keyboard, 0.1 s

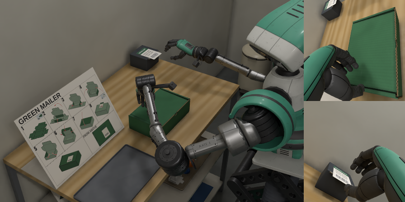R 85 1028 1762, -66 64 40, -55 -77 32, 33, tips 15 23 124, 21 71 125, 4 71 125, -12 71 122, -27 73 109. L -17 1027 1308, -3 100 -5, -2 -5 -100, 37, tips 15 -21 124, 21 -72 125, 4 -74 125, -12 -73 122, -28 -76 109. Base. Camera 1954, 0 60 80, 100 1 0

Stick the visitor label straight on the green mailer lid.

R> x3 thumb 0 4 -1 index 0 -1 0 L> a13 r3 s8 k1 e5 x4 thumb 0 2 0 index 0 -1 0 middle 0 -2 0 little 0 2 0
